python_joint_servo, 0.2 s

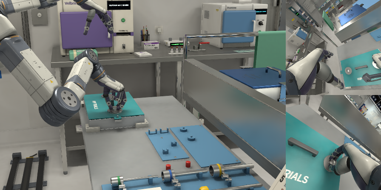R joints 29 29 -50 114 7 -97 70, 509 -147 75, 0 0 -100, 94 -34 0, 13, tips 15 31 124, 24 58 125, 6 60 126, -10 43 56, -22 42 51. L joints 98 27 -80 112 65 -96 82, 521 31 358, 0 0 -100, -100 0 0, 96, tips 15 12 123, 21 -106 124, 4 -106 125, -13 -107 122, -28 -104 102. Torso joints 797. Base. Camera -17 -1381 526, 45 85 -29, 88 -47 -1
right.servo_j([0.507, 0.515, -0.865, 1.991, 0.116, -1.689, 1.220])
right.gripper.move(0.013)
right.move_thumb(0.015, 0.031, 0.124)
right.move_index(0.024, 0.058, 0.125)
right.move_middle(0.006, 0.060, 0.126)
right.move_ring(-0.010, 0.043, 0.056)
right.move_little(-0.022, 0.042, 0.051)
left.servo_j([1.708, 0.464, -1.394, 1.953, 1.128, -1.677, 1.426])
left.gripper.move(0.096)
left.move_thumb(0.015, 0.012, 0.123)
left.move_index(0.021, -0.106, 0.124)
left.move_middle(0.004, -0.106, 0.125)
left.move_ring(-0.013, -0.107, 0.122)
left.move_little(-0.028, -0.104, 0.102)
torso.move(0.797)
base.move(0.000, 0.000, 0.000)

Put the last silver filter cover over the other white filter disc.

right.servo_j([0.503, 0.514, -0.868, 1.989, 0.111, -1.686, 1.223])
right.gripper.move(0.000)
right.move_thumb(0.015, 0.035, 0.123)
right.move_index(0.024, 0.056, 0.125)
right.move_middle(0.006, 0.057, 0.125)
right.move_ring(-0.011, 0.044, 0.056)
right.move_little(-0.021, 0.041, 0.052)
left.servo_j([1.708, 0.465, -1.394, 1.955, 1.128, -1.678, 1.427])
